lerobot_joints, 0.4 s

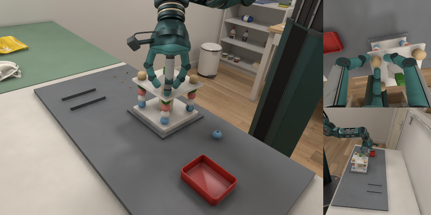R joints -38 21 82 32 -79 126, 407 328 158, 0 -1 -100, 4 -100 1, 35, tips 0 -26 152, 22 13 152, -22 13 152. Torso joints 836. Base. Camera 425 835 429, -1 -83 -56, -100 -2 5
{"j1.pos": -38.2, "j2.pos": 21.3, "j3.pos": 81.5, "j4.pos": 31.6, "j5.pos": -78.9, "j6.pos": 126.3, "grip.pos": 24, "thumb_x.pos": 0.0, "thumb_y.pos": -26.1, "thumb_z.pos": 152.3, "index_x.pos": 22.3, "index_y.pos": 12.9, "index_z.pos": 152.4, "middle_x.pos": -22.4, "middle_y.pos": 13.0, "middle_z.pos": 152.4, "t1.pos": 836.4, "forward.pos": 0.0, "left.pos": 0.0, "turn_left.pos": 0.0}

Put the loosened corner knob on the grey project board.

{"j1.pos": -43.1, "j2.pos": 16.9, "j3.pos": 88.2, "j4.pos": 9.6, "j5.pos": -66.2, "j6.pos": 165.7, "grip.pos": 14, "thumb_x.pos": 0.0, "thumb_y.pos": -17.4, "thumb_z.pos": 152.3, "index_x.pos": 15.5, "index_y.pos": 9.2, "index_z.pos": 152.3, "middle_x.pos": -16.1, "middle_y.pos": 9.6, "middle_z.pos": 152.3, "t1.pos": 836.4, "forward.pos": 0.1, "left.pos": 0.0, "turn_left.pos": 0.0}
